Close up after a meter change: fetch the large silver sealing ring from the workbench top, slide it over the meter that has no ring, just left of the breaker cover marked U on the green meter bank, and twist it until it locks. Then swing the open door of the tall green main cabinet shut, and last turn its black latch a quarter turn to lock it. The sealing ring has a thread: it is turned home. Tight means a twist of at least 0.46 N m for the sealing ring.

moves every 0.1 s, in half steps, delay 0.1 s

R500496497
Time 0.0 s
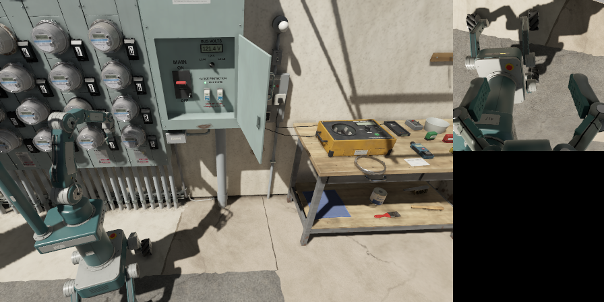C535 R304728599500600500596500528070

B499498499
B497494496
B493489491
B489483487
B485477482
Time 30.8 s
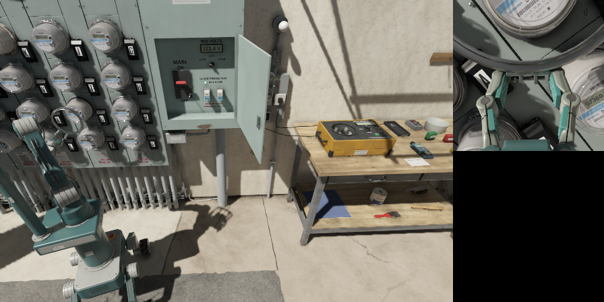C535 R229702591516472595583556503037

hold
hold
R504496499
hold
hold
R503496500
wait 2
R505496520
R505496541
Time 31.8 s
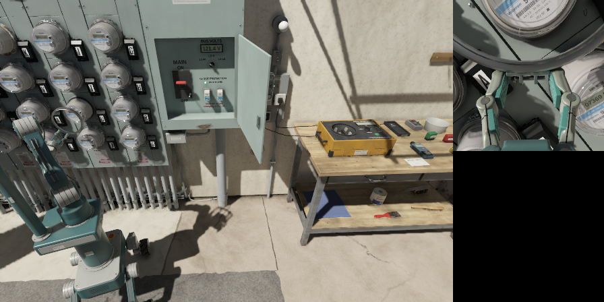C535 R229702593516472595583556503037

R505496554499500501500
R504494558499498501500
R504494558
R504494555
R501494552497498500500
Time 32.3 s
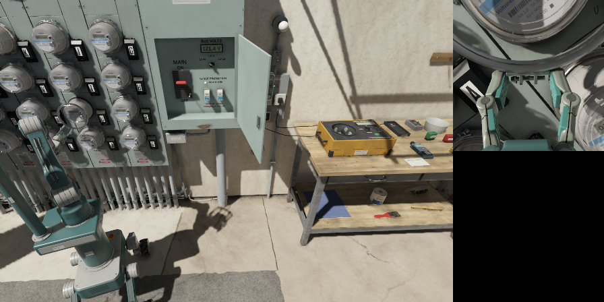C535 R230701609515473595582557503037

R500494551
R501496552
R500496551500498500500
R502496544
R502494536
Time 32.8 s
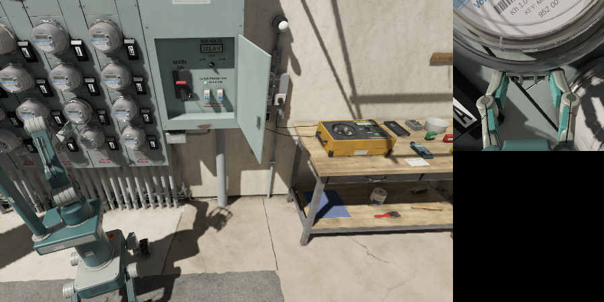C535 R229701623514474596582557503037

R503496521
hold
R501496499
hold
hold
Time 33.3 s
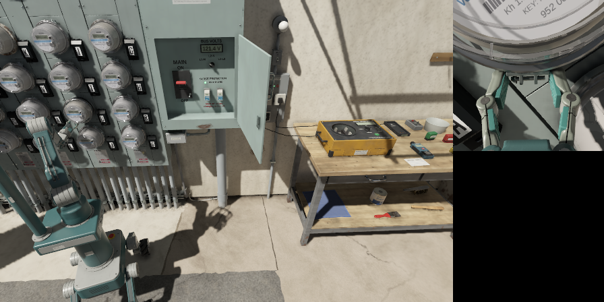C535 R229701626514474596582557503037

hold
R504496502497500500500
R505494506
R505492509497498500500
R504494510
R502496509
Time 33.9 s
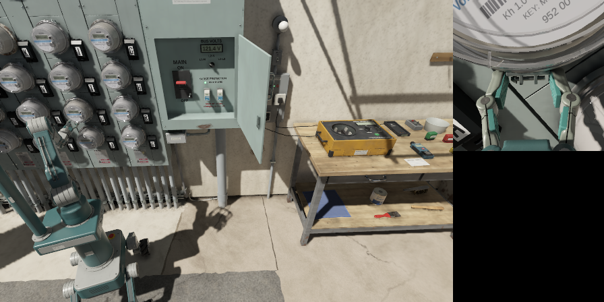C535 R230700628513476596582557503037

R502498509
R502498509
R501498510
R501498510
R501500504
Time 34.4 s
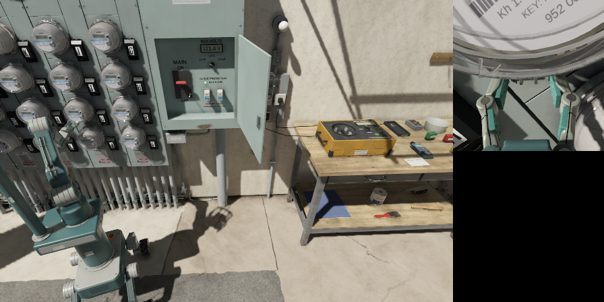C535 R229701631513476596582557503037

R501500504503502500500
R500498506504504499500
R501498510506504500500
R502498509506504500500
R502498509
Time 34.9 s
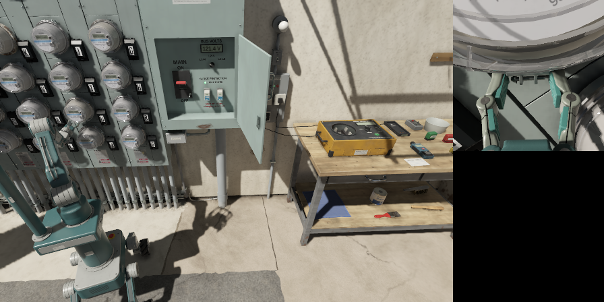C535 R229701633516473595582556503037

R502496509
R504494507
R504494507497498500500
R504494507496496501500
R502496509496496501500
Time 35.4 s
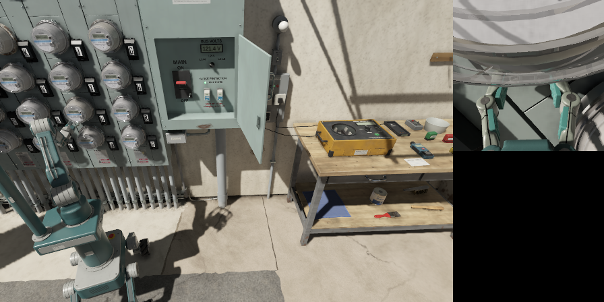C535 R229701635515474595582557502037

R502496509494496500500
R503496506
hold
hold
R497492500500500508500
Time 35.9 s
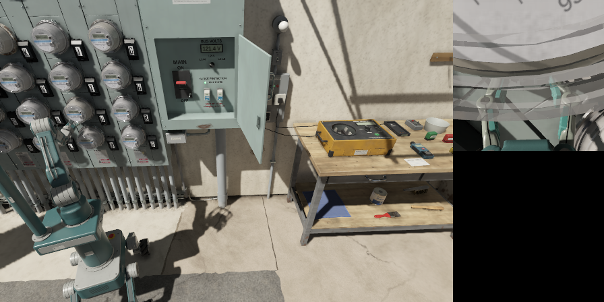C535 R229701636513476596582557502037

R490486501499500517500
R484480501499500525500
R482476500498500531500
R482472500499500535500
R482470500498498537500
